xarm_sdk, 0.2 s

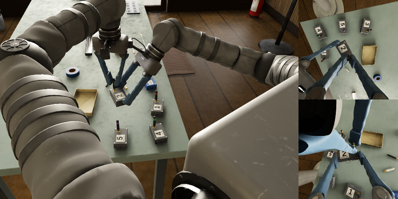R 579 -52 123, 13 62 -78, 98 -20 0, 68. L 604 -30 171, 0 0 -100, 74 68 0, 7. Camera 3 275 677, 60 -45 -66, -59 -81 3
right.set_servo_cartesian([579.4, -52.1, 122.8, 179.7, -39.0, 78.7])
right.set_gripper_position(468)
left.set_servo_cartesian([603.6, -29.8, 171.5, 179.9, -0.2, 132.5])
left.set_gripper_position(45)

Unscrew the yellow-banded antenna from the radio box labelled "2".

right.set_servo_cartesian([578.6, -49.9, 122.8, 179.7, -39.0, 75.9])
right.set_gripper_position(404)
left.set_servo_cartesian([603.0, -29.7, 172.4, 179.9, -0.2, 168.5])
left.set_gripper_position(0)
